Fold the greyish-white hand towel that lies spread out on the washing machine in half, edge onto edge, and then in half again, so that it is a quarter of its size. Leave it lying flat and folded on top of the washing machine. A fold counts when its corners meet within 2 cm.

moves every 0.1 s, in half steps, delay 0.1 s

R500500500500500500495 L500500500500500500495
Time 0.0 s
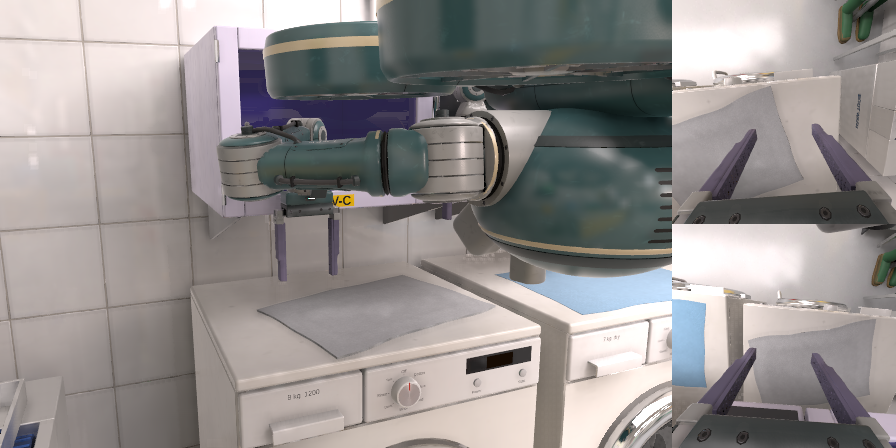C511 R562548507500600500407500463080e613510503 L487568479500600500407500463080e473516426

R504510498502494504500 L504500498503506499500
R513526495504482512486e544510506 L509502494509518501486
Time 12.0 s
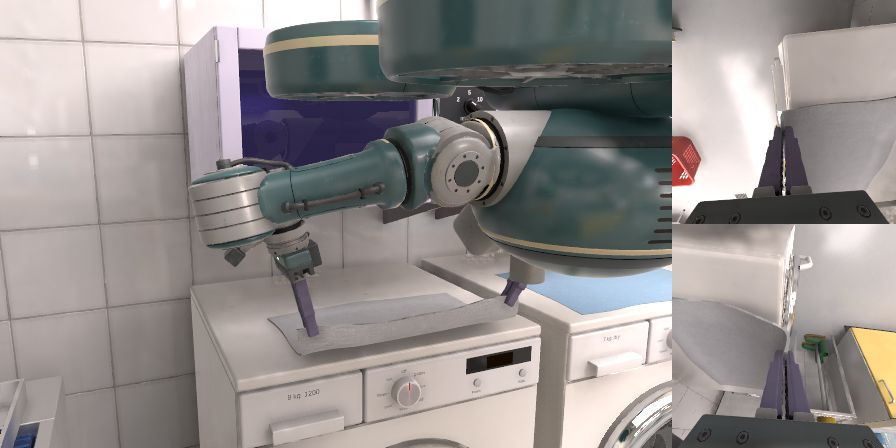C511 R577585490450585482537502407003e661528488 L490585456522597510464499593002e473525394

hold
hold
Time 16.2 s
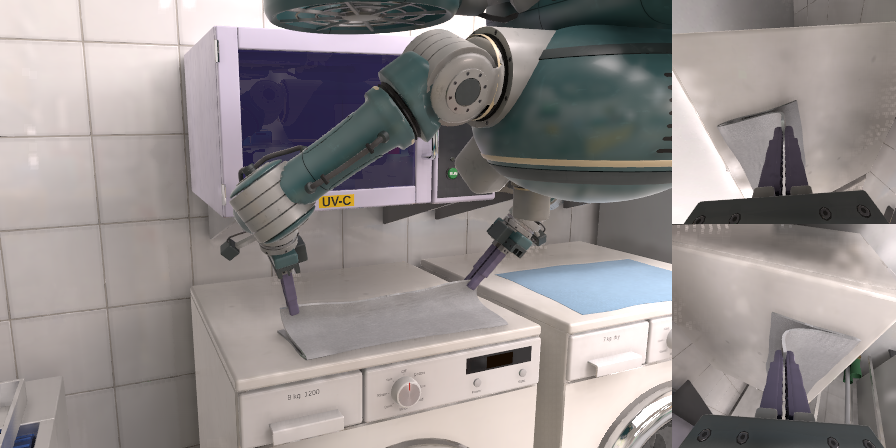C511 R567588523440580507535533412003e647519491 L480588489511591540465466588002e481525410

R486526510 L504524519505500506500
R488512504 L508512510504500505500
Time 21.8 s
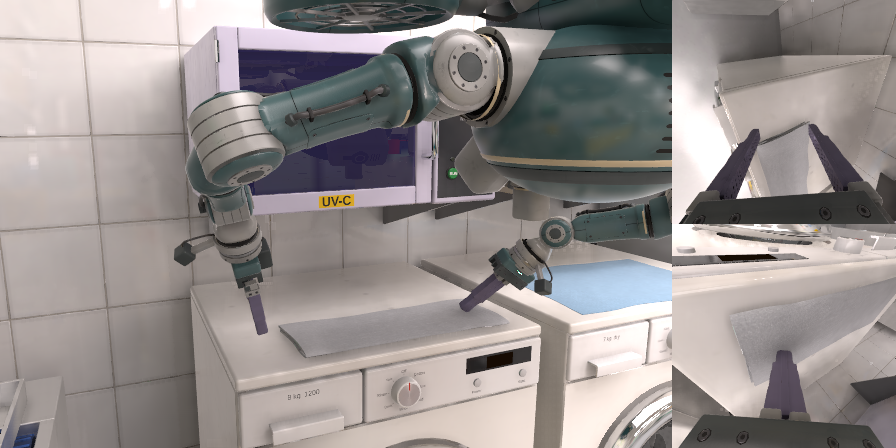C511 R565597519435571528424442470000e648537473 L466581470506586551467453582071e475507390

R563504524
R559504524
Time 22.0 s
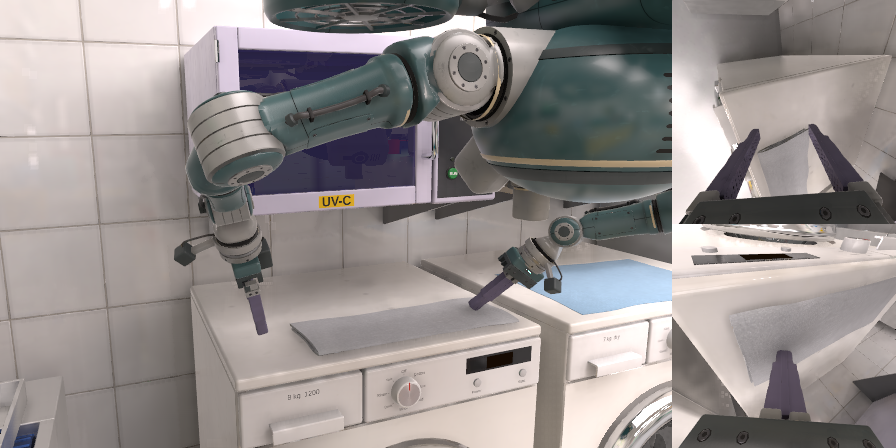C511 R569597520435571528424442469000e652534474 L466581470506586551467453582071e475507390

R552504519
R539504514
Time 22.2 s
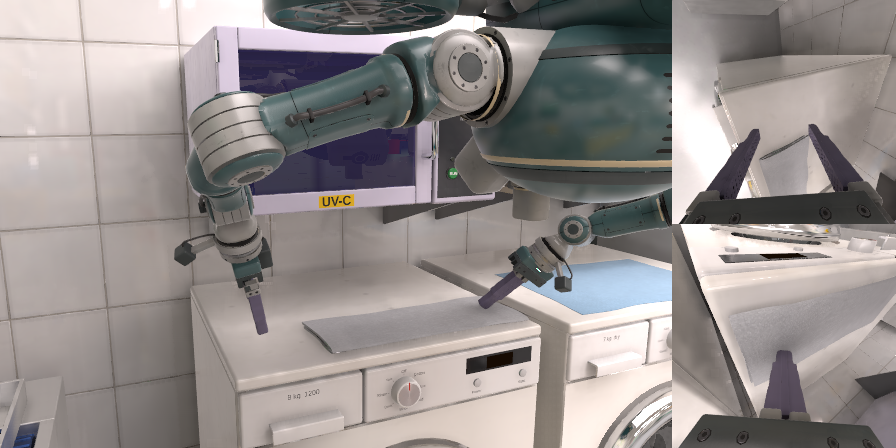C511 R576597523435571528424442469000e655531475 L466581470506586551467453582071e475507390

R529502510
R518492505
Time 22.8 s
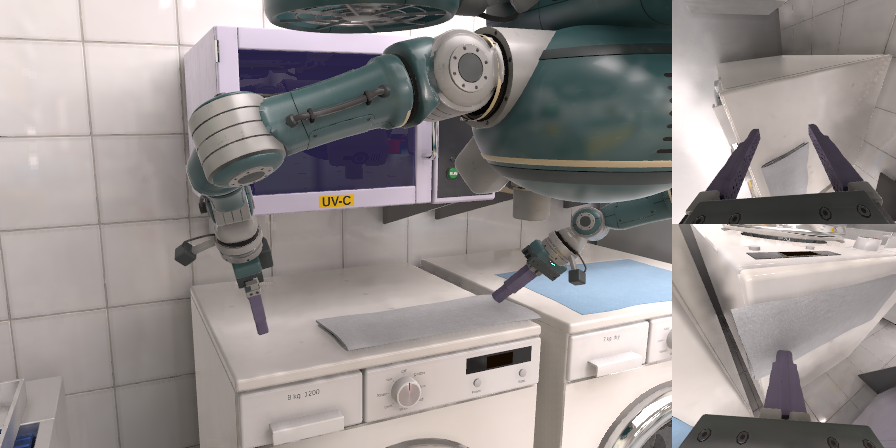C511 R583594526436571529424443470000e659527476 L466581470506586551467453582071e475507390

R537480535503500492540
R535498531503500492540
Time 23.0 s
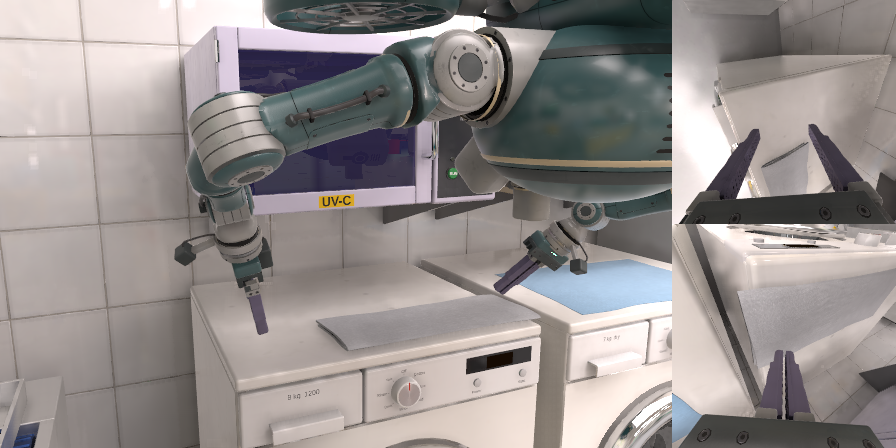C511 R585590529437572529422445469007e660524477 L466581470506586551467453582071e475507390

R528510526502500494538
R518516517
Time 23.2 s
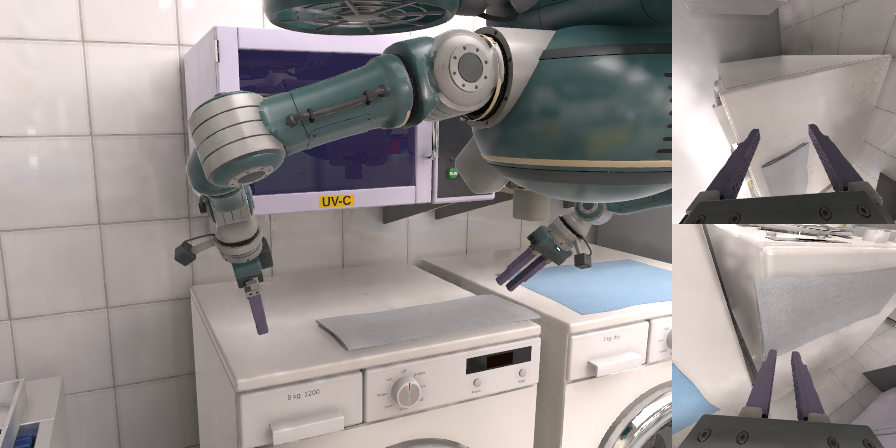C511 R589589532439574530421447469025e661523478 L466581470506586551467453582071e475507390

R510516510
hold
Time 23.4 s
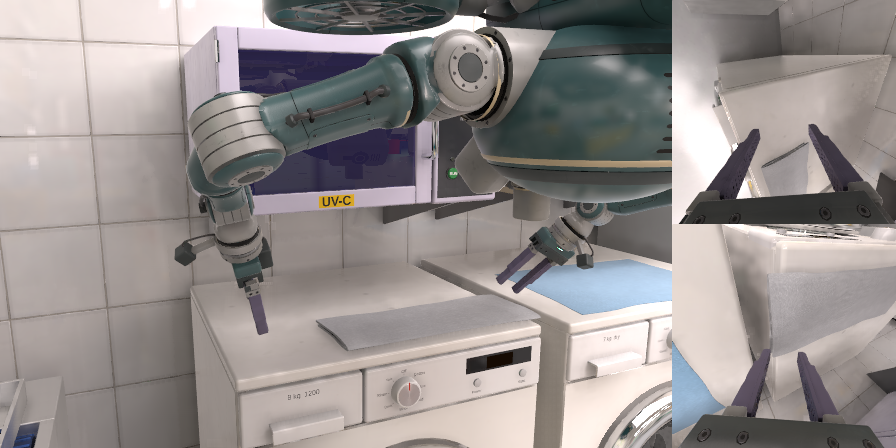C511 R591591534440574530420448469043e660523478 L466581470506586551467453582071e475507390

hold
hold
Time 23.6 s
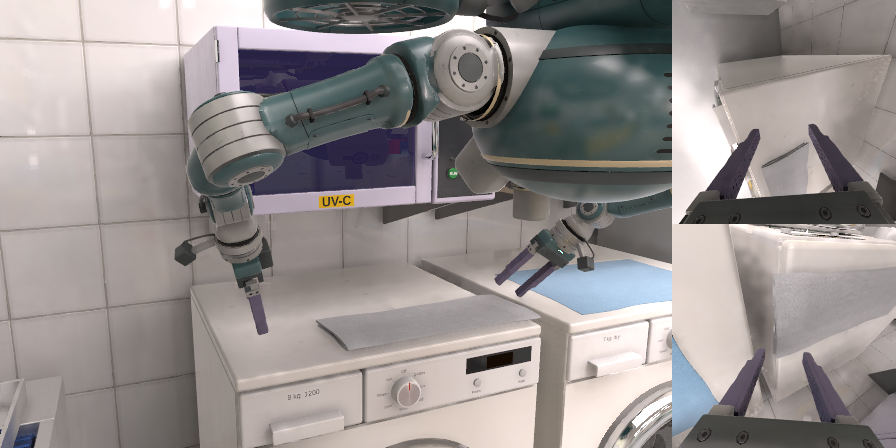C511 R591592535440574530420448469054e660524478 L466581470506586551467453582071e475507390

R498514499
R496528499
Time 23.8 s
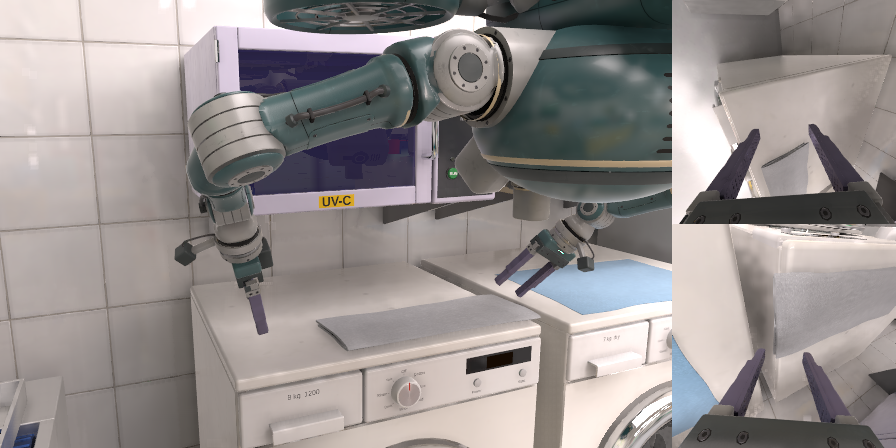C511 R591592535440574530420448469054e660524478 L466581470506586551467453582071e475507390

R491534496498500506500
R489530498495500514500
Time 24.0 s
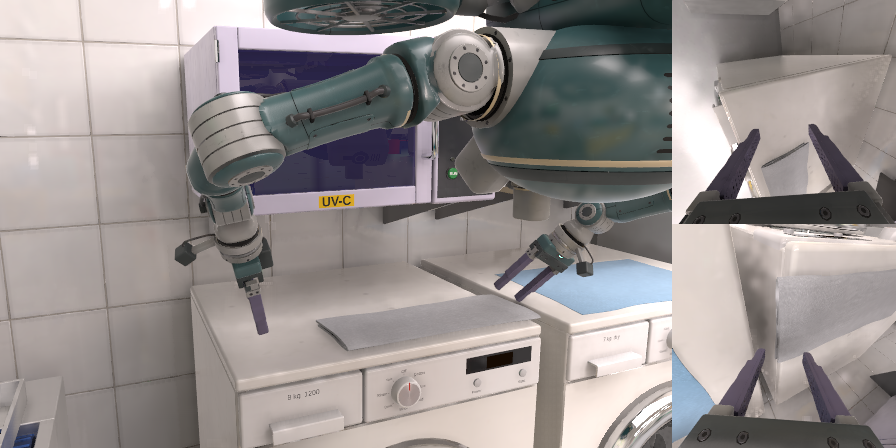C511 R591594535440574530420448469054e658525478 L466581470506586551467453582071e475507390

R489528495495500518500
R483524493494500520500
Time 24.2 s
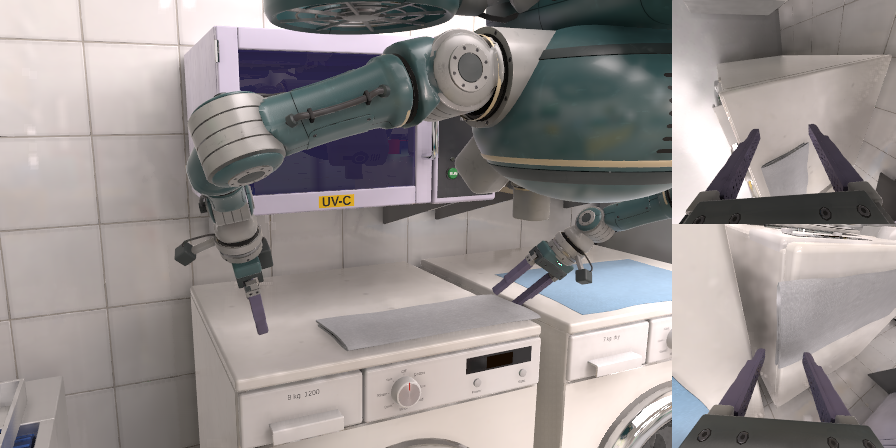C511 R590598534436571528423443470054e657527478 L466581470506586551467453582071e475507390

R481516492492500519500
R481508492492500519497
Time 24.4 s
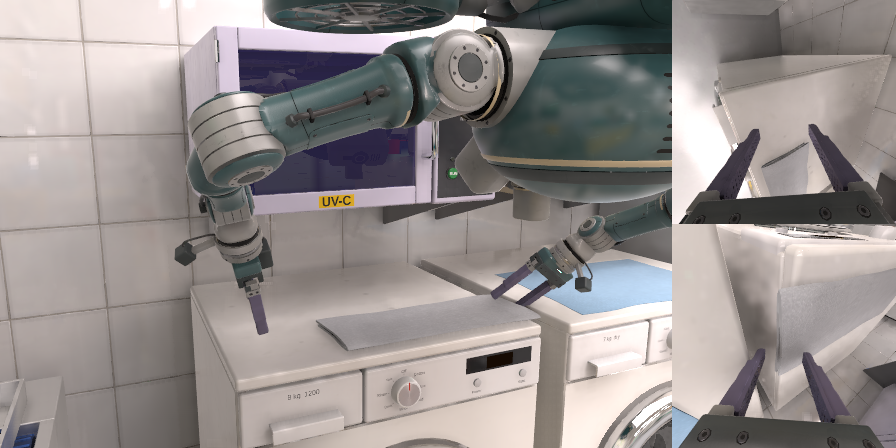C511 R588600534432568527427438471054e654531476 L466581470506586551467453582071e475507390

R481502492491500520500
R481492489492498522477
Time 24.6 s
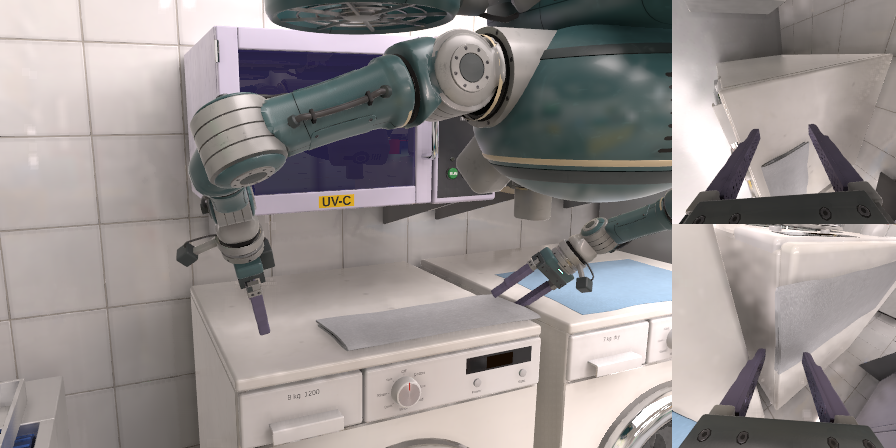C511 R588599534429566526429435473053e653532476 L467581470506586551467453582071e475507390

R482486490494498520500
R497476501498500513460
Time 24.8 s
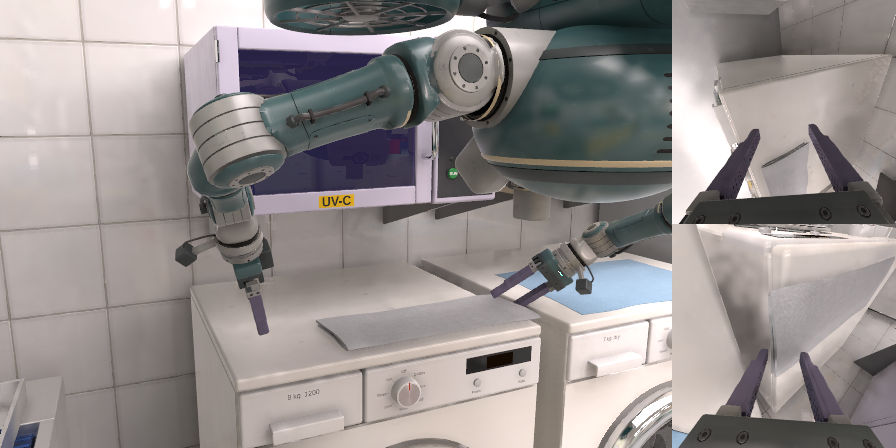C511 R587599533425562524434430475046e651534475 L466581470506586551467453582071e475507390

R507476505499500504463
R503482499
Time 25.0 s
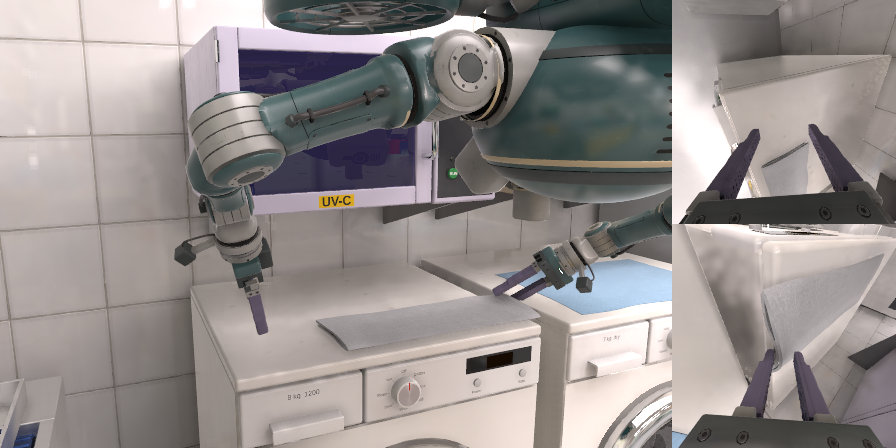C511 R587596533422558523437426475023e652534475 L466581470506586551467453582071e475507390

R502488501
R503496502
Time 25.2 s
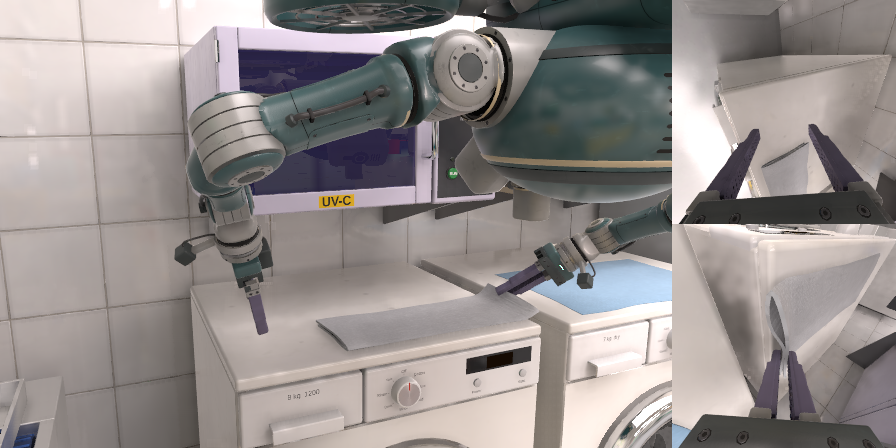C511 R587595533422558523437426475007e653533475 L466581470506586551467453582071e475507390

hold
R502500501
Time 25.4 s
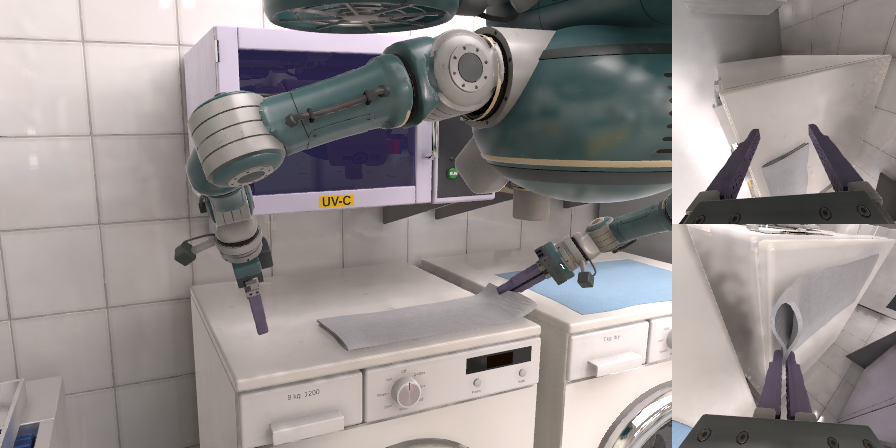C511 R587594533422558523438426475005e653533475 L466581470506586551467453582071e475507390

hold
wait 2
R492480497503500492500e520476509
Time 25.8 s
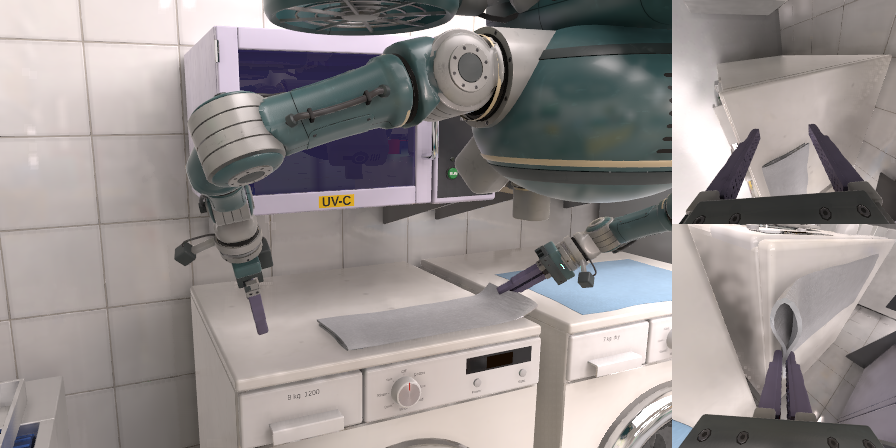C511 R587594533422558523438426475005e653533475 L466581470506586551467453582071e475507390

R483458493506500485500e536454518
R474440489508500478500e541436528
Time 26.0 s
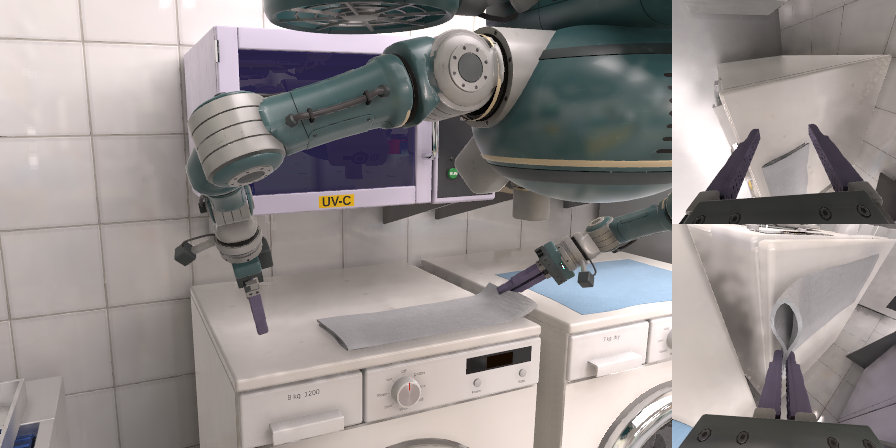C511 R587594533422558523437426475005e654532475 L466581470506586551467453582071e475507390

R466434486508500478500
R457428478509500477500
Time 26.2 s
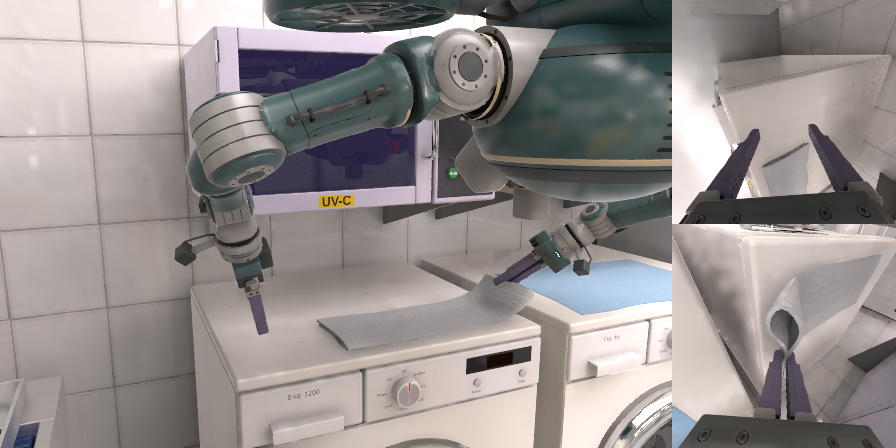C511 R584588532427564525431432473005e658526478 L466581470506586551467453582071e475507390

R453426473509500477500
R447424468510500475500
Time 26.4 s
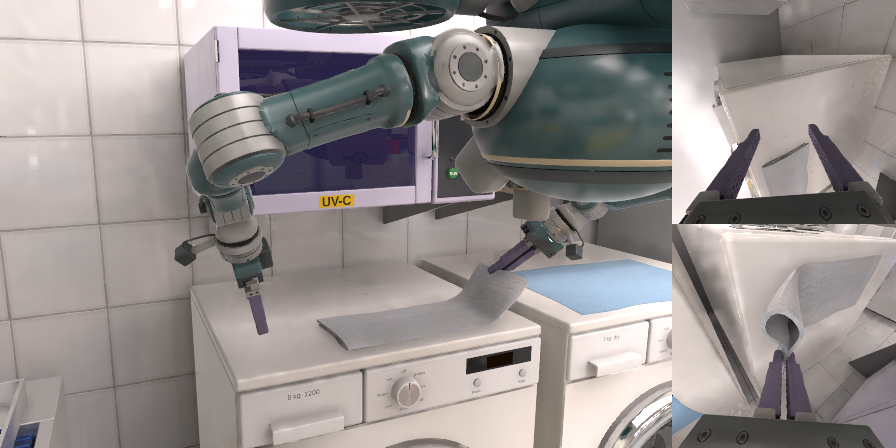C511 R580581530432569526427439471005e660520481 L466581470506586551467453582071e475507390

R439428468510500475500
R431434467510502478500
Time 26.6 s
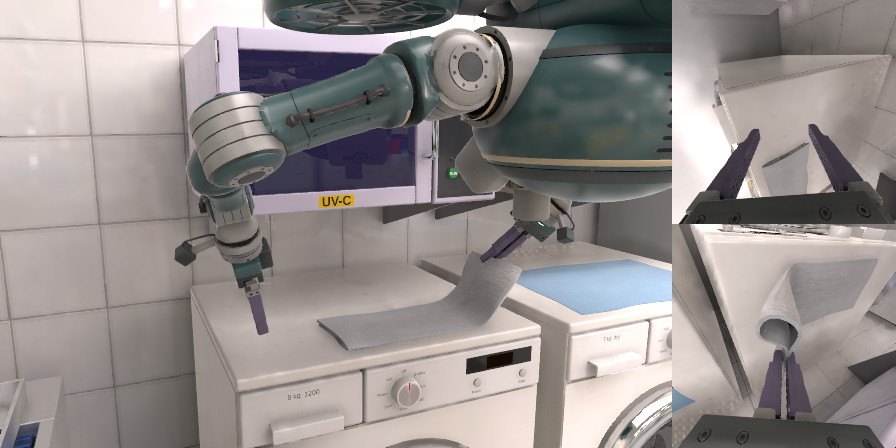C511 R575574527438573528422446469005e660519483 L466581470506586551467453582071e475507390

R422444466508502481500
R422458466506502485500
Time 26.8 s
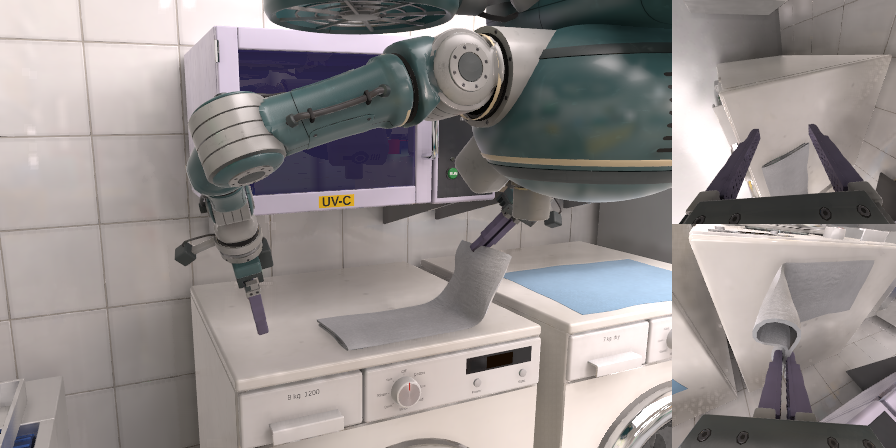C511 R569567524444577531418453467005e654520486 L466581470506586551467453582071e475507390

R428472470505500489500
R441482476503500492500
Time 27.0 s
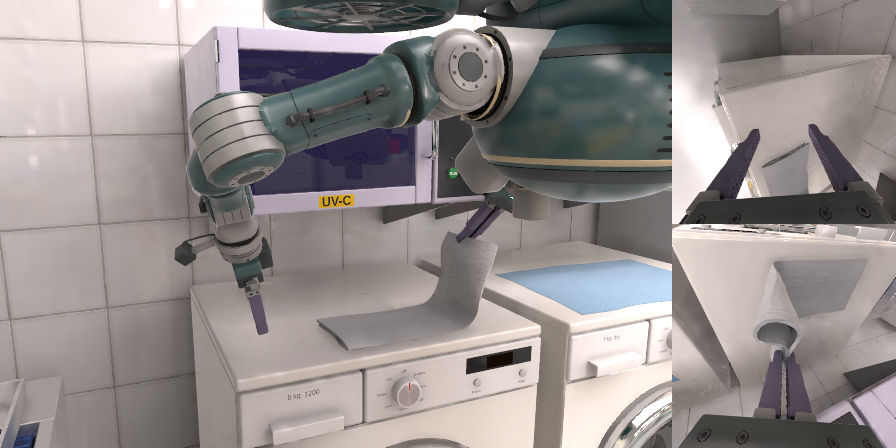C511 R563563521447578533416457467005e646523489 L466581470506586551467453582071e475507390

R456490482502500494500
R471494490
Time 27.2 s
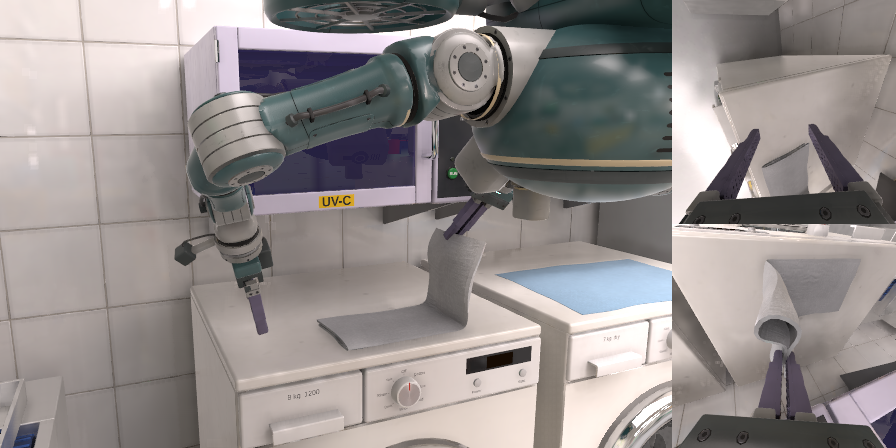C511 R556561518450579534415461466005e638524491 L466581470506586551467453582071e475507390

R486500493
hold
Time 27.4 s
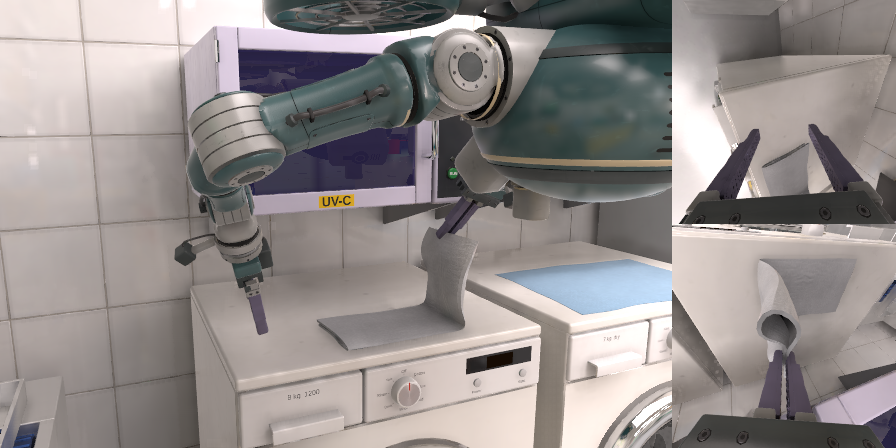C511 R551560516451580535414462466005e634525492 L466581470506586551467453582071e475507390

hold
hold
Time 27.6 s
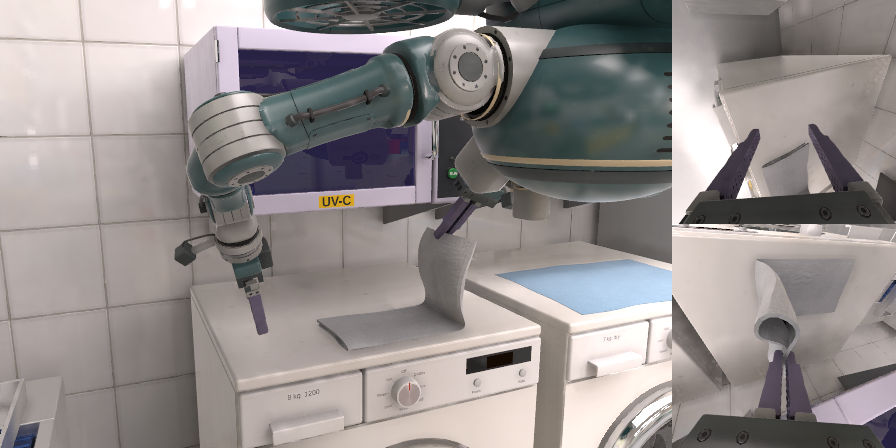C511 R551560516451580535414462466005e634525492 L466581470506586551467453582071e475507390

hold
hold
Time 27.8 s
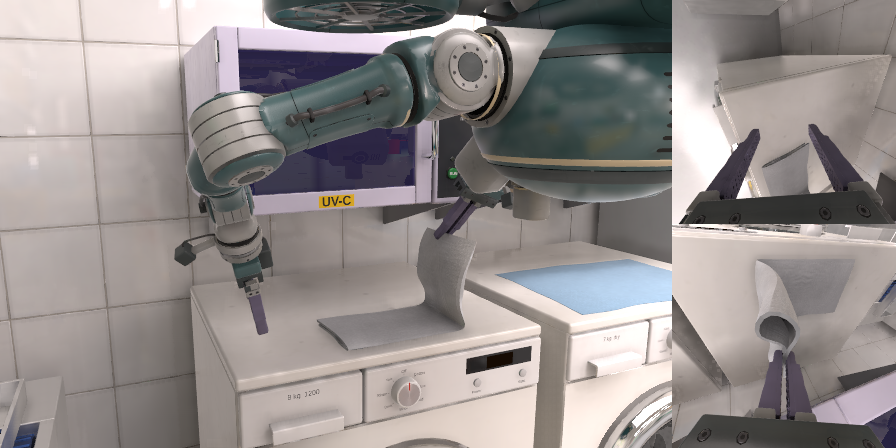C511 R551560516451580535414462466005e634525492 L466581470506586551467453582071e475507390

hold
hold
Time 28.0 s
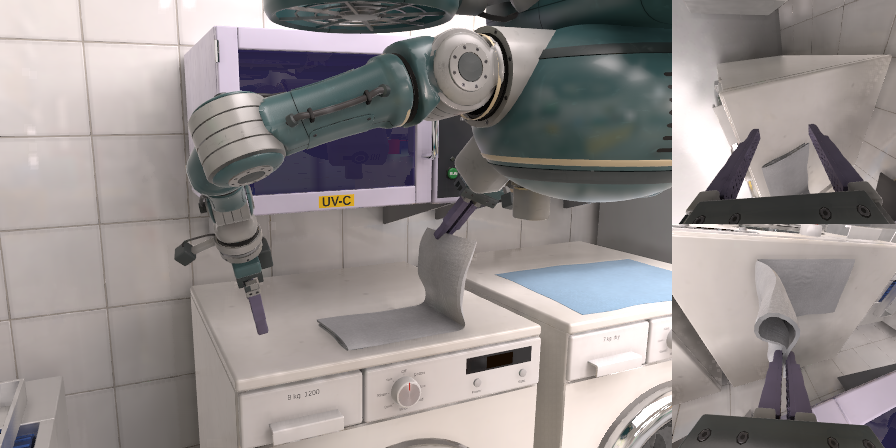C511 R551560516451580535414462466005e634525492 L466581470506586551467453582071e475507390

hold
hold
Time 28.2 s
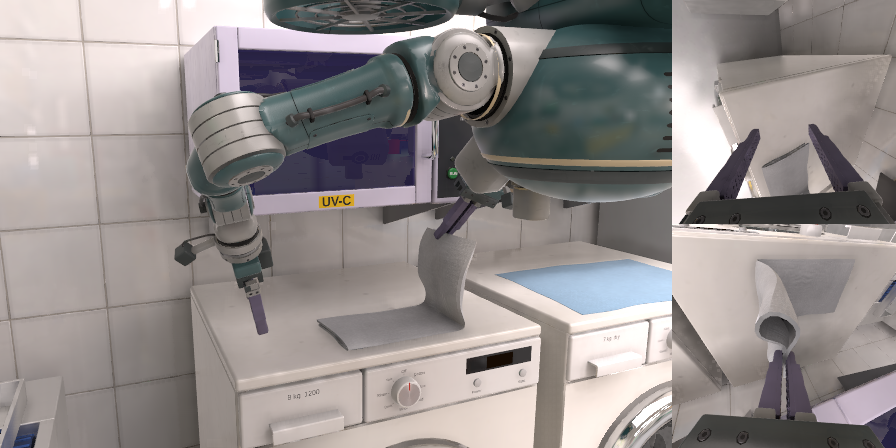C511 R551560516451580535414462466005e634525492 L466581470506586551467453582071e475507390

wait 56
R481500492
R458502483500500500500
R433506474499500502500
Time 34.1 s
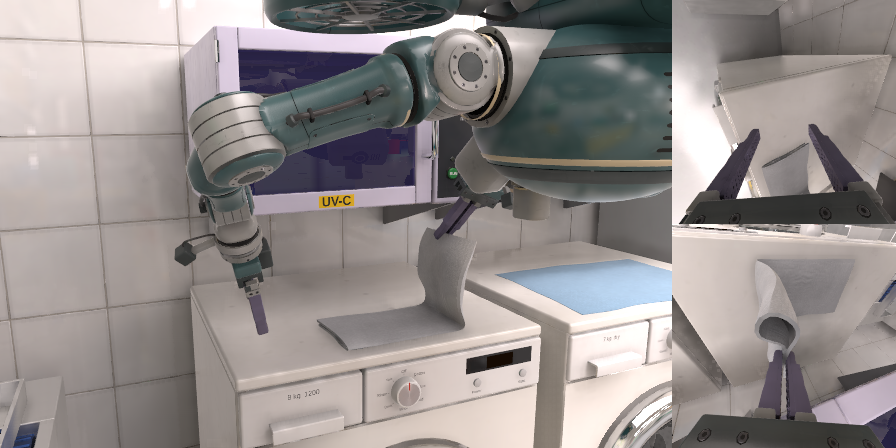C511 R551560516451580535414462466005e633525492 L466581470506586551467453582071e475507390

R419512469
R413520464498498503500
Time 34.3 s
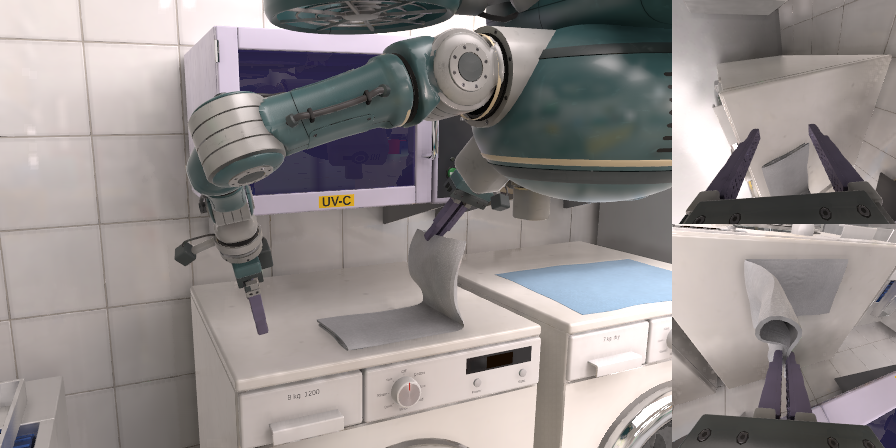C511 R546560514451580535414462466005e627527492 L466581470506586551467453582071e475507390

R410526465499498504500e424512484
R411536470499500504500e427510479
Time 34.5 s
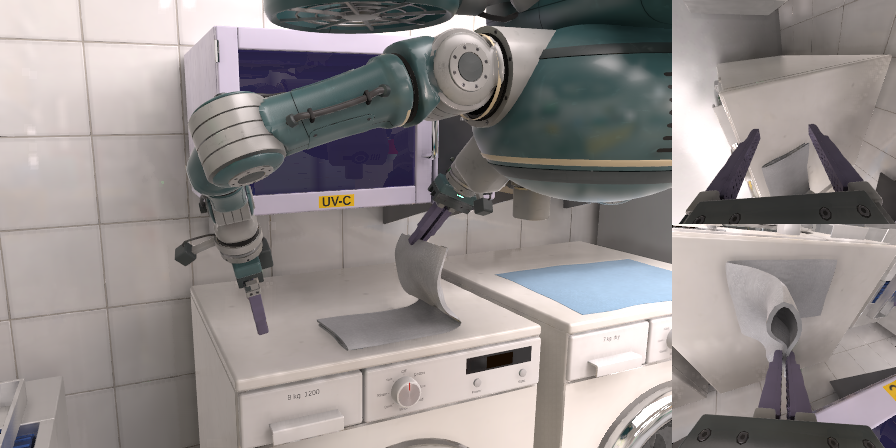C511 R535562510450580534414461466005e619528491 L466581470506586551467453582071e475507390

R413544479498500506500e430510474
R417556487498500506500e437510469
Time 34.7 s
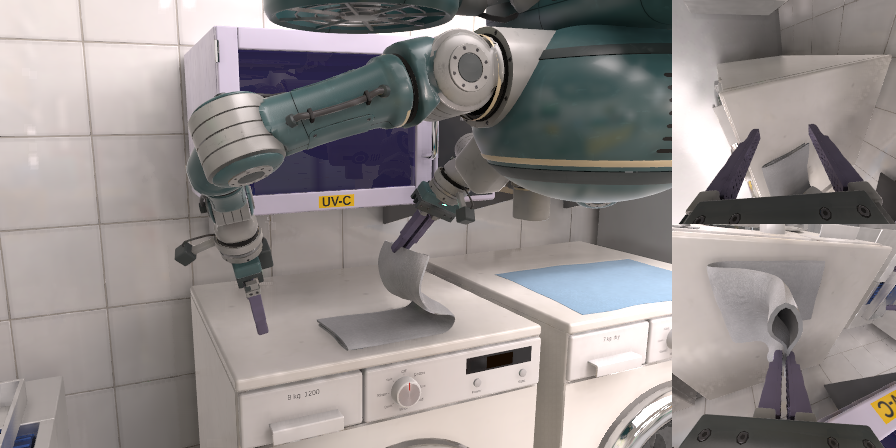C511 R529564508449579533415460466005e611529489 L466581470506586551467453582071e475507390

R426566491
R436572490499500504500
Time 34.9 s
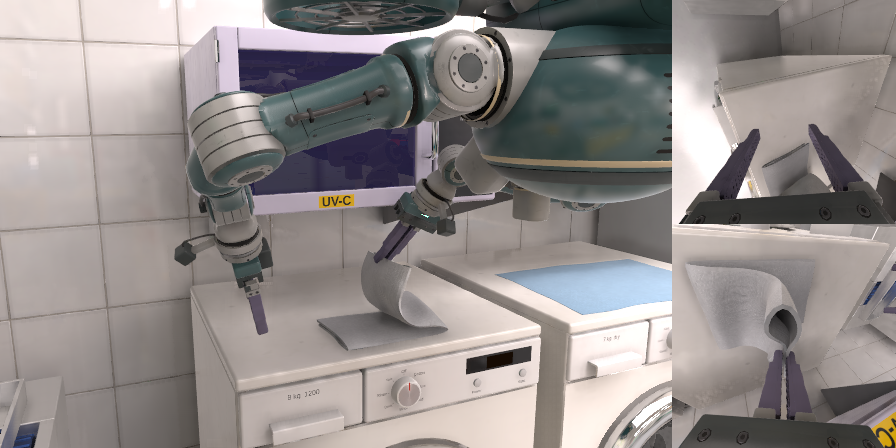C511 R518570506448579533416458467005e605530486 L466581470506586551467453582071e475507390

R447572485
R461566486
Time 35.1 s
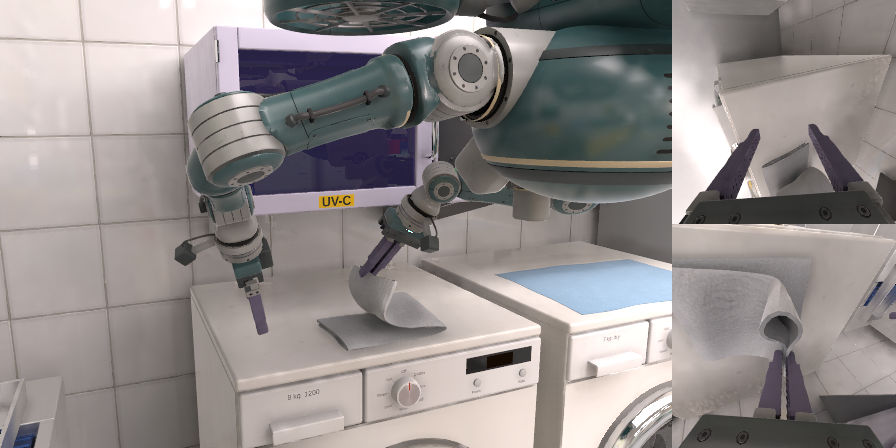C511 R512577505447578533416457467005e599531482 L466581470506586551467453582071e475507390

R470556487
R480544494
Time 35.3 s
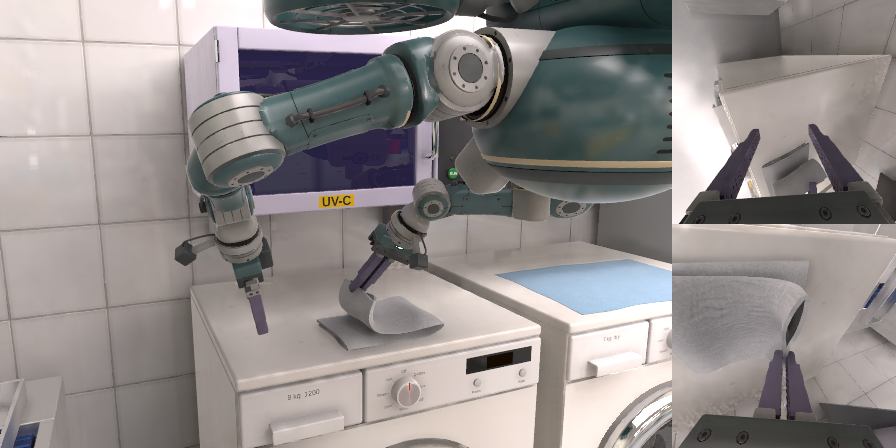C511 R507584503447578533416457467005e594532478 L466581470506586551467453582071e475507390

R488532496500500500513
R495518497
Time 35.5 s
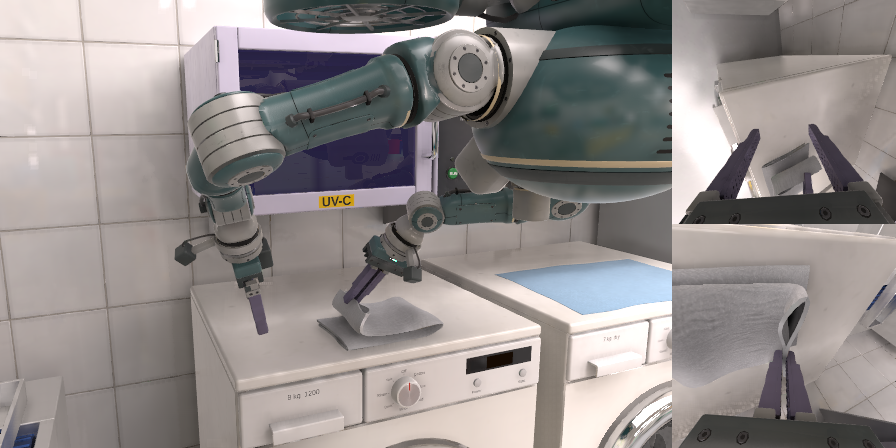C511 R505589503446578533416456467005e591531475 L466581470506586551467453582071e475507390

hold
hold
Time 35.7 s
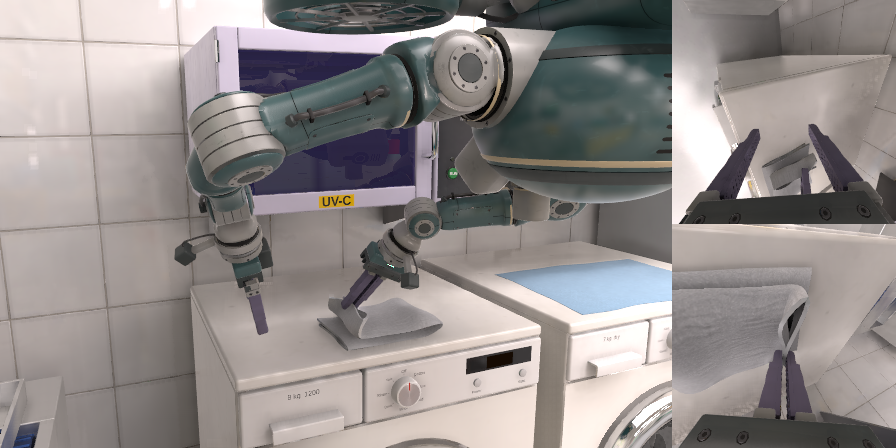C511 R504591502446578533416457466005e590531474 L466581470506586551467453582071e475507390

hold
hold
hold
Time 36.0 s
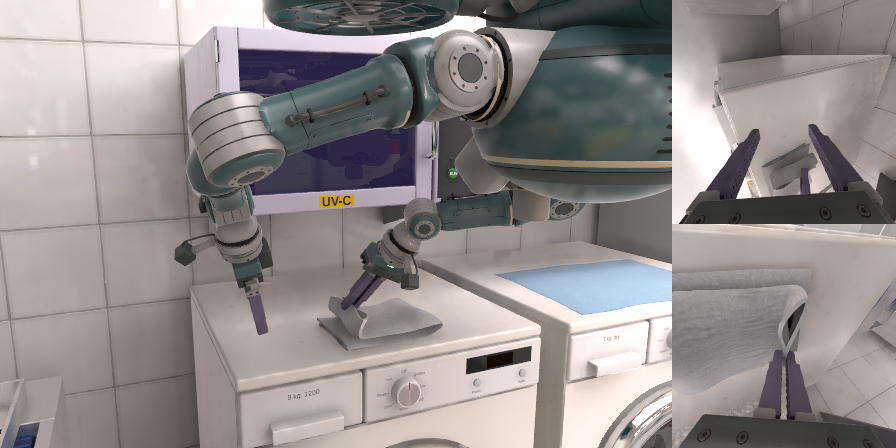C511 R504591502446578533416457466005e590531474 L466581470506586551467453582071e475507390

hold
hold
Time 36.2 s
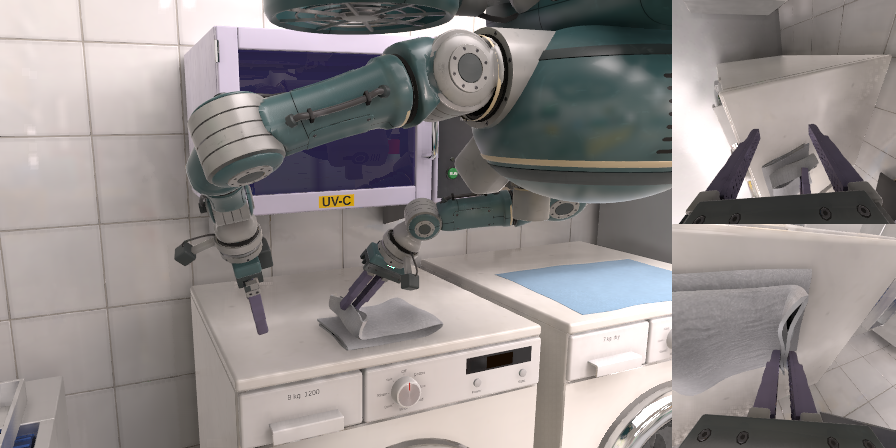C511 R504591502447578533416457467016e590531474 L466581470506586551467453582071e475507390

hold
R497500501500500500503
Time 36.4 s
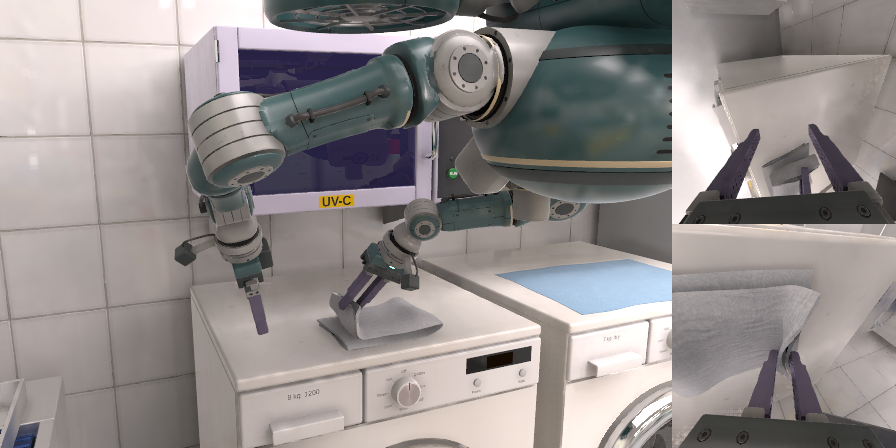C511 R504591502447578533416457467018e590531474 L466581470506586551467453582071e475507390

R492498497
R483494493500500500504
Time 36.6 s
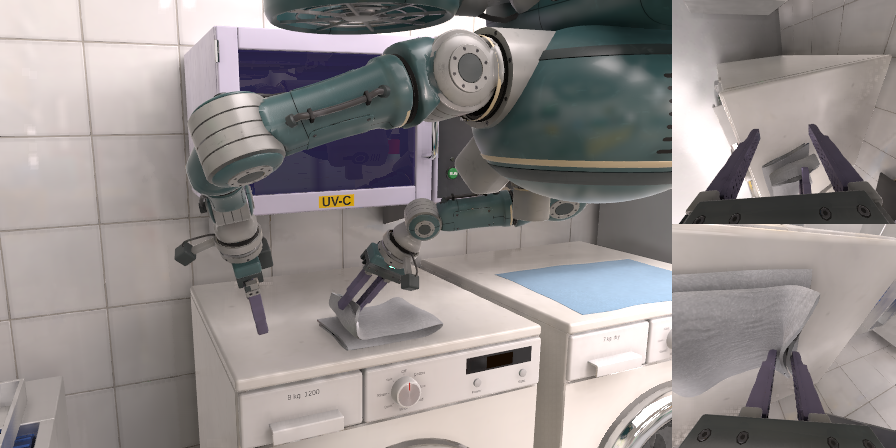C511 R504591502447578533416457467021e590531474 L466581470506586551467453582071e475507390

R480482491
R481468489500500500505
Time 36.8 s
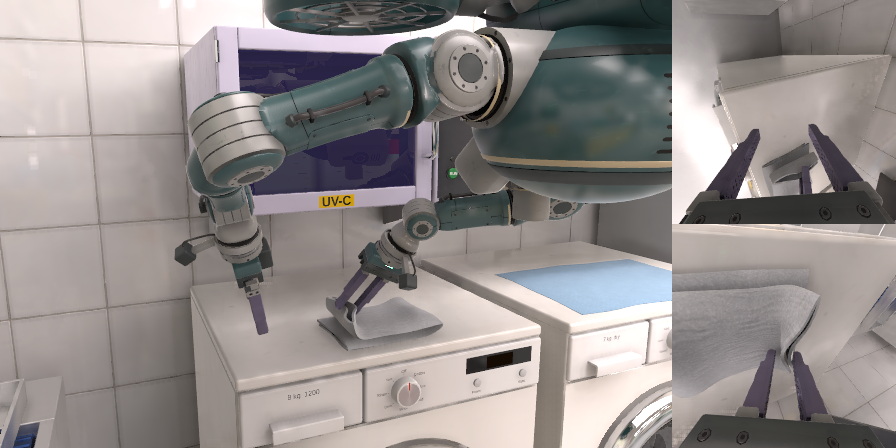C511 R503591502447578533416457467025e588531473 L466581470506586551467453582071e475507390

R496452492
R513444495500500500507
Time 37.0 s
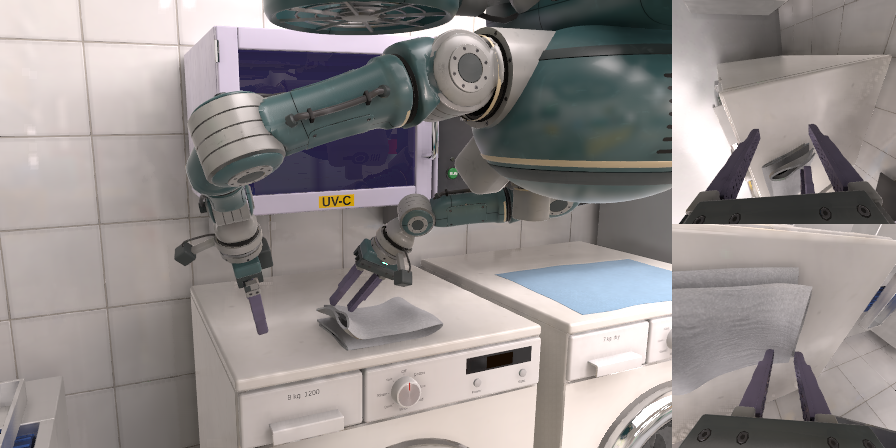C511 R501588500446578533416457467030e587530473 L466581470506586551467453582071e475507390

R543442505501500496500e545502541
R570450512502500494507e564506549
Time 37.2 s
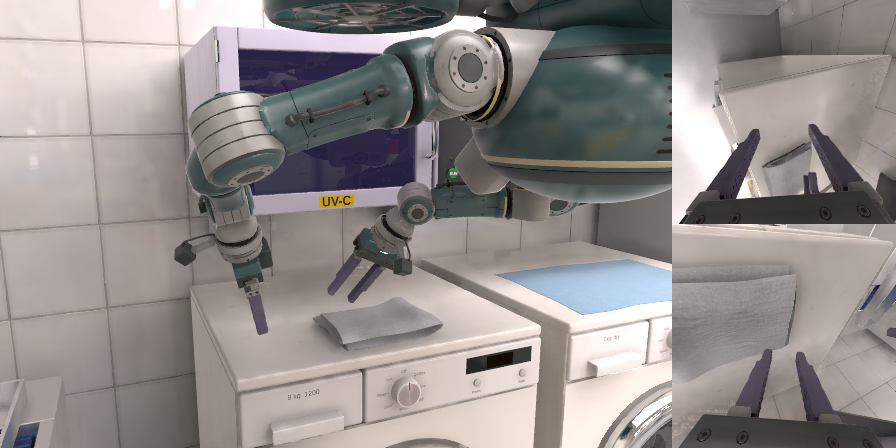C511 R501584500446578533416456467034e589530475 L466581470506586551467453582071e475507390

R594464519
R608476519499500497506
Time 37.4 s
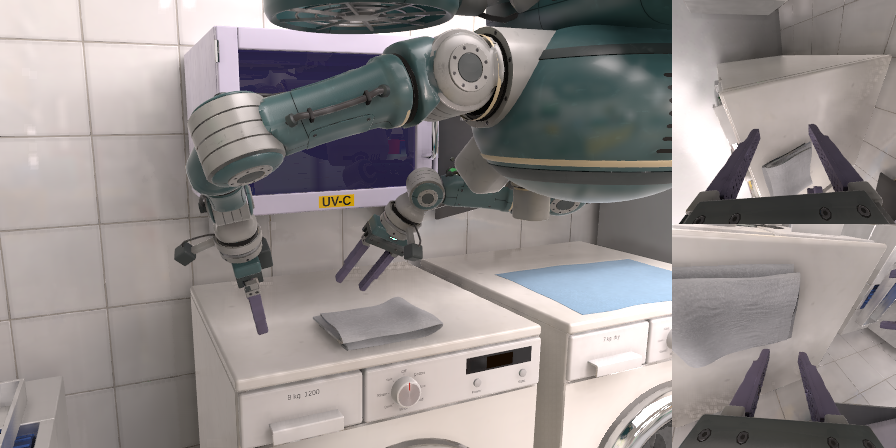C511 R508577501448579533416458466044e594530480 L466581470506586551467453582071e475507390

R615486521
R617490520497498498505
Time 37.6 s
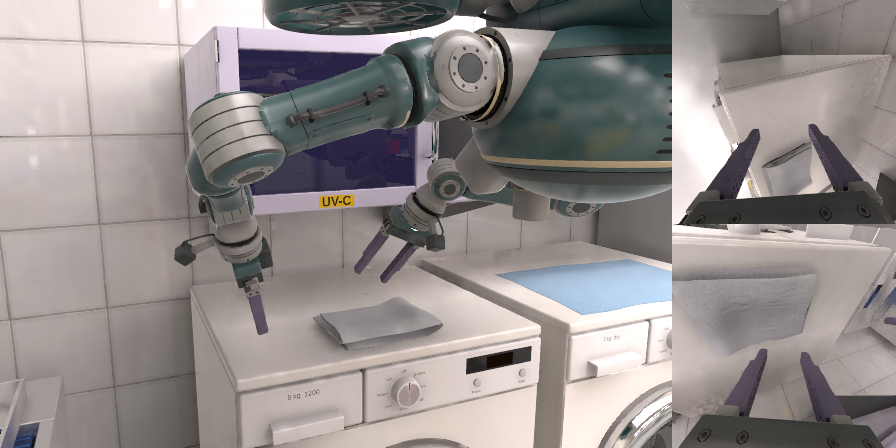C511 R518574503448579533415459466050e604532484 L466581470506586551467453582071e475507390

R619494521495498497500e615492523
R615496521493496495503
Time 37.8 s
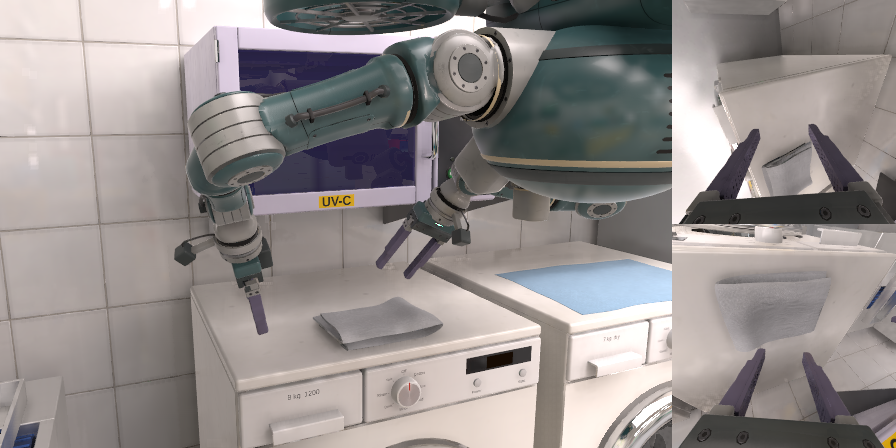C511 R529573504448579532415459466055e615533486 L466581470506586551467453582071e475507390

R601498519
R585500515495498497500
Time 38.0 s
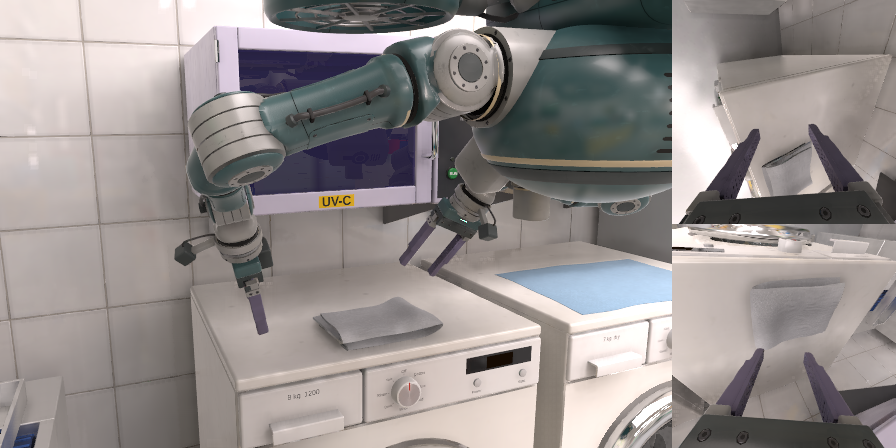C511 R540572506449581530415459466058e626531488 L466581470506586551467453582071e475507390

R565502511
R546502510497500498500
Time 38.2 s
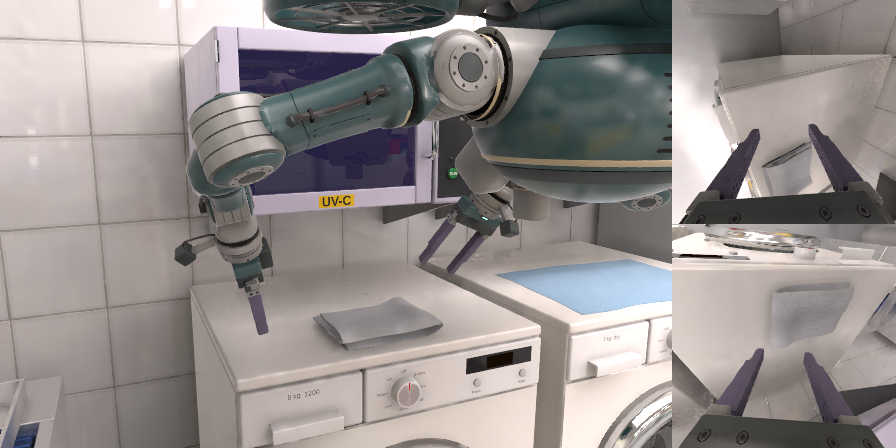C511 R547572508449581529415459466058e635530488 L466581470506586551467453582071e475507390

R525502505
R511500502498500499503
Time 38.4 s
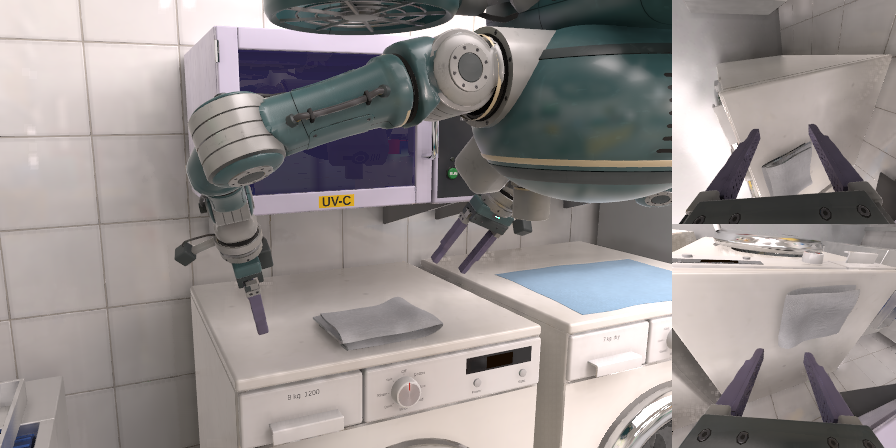C511 R554572509450582528415460466058e639528488 L466581470506586551467453582071e475507390

R502500501
R499500502500500500500
